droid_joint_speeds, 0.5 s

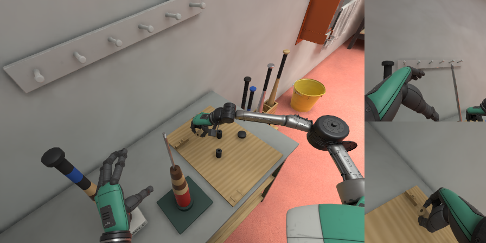R joints 111 45 -93 81 -99 48 -159, 711 -179 104, 12 8 -99, 93 34 14, 13, tips 15 27 124, 15 64 125, 6 45 63, -10 42 56, -22 41 51. L joints 80 75 -31 124 70 -31 60, 541 161 412, 55 -71 -44, -66 -5 -75, 96, tips 15 12 123, 21 -106 124, 4 -106 125, -13 -107 122, -28 -104 102. Torso joints 143. Base. Camera 265 175 839, 57 -35 -75, -63 -77 -11

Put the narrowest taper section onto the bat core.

[-0.15, 0.13, 0.12, 0.01, 0.41, -0.19, 0.18, 1.00, 0.000, 0.000, 0.000, 0.000, 0.000, 0.000, 0.000, 0.000, 0.000, 0.000, 0.000, 0.000, 0.000, 0.000, 0.000, -0.01, 0.00, 0.00, 0.00, -0.01, 0.01, 0.00, 0.00, 0.000, 0.000, 0.000, 0.000, 0.000, 0.000, 0.000, 0.000, 0.000, 0.000, 0.000, 0.000, 0.000, 0.000, 0.000, 0.002, 0.000, 0.000, 0.000]
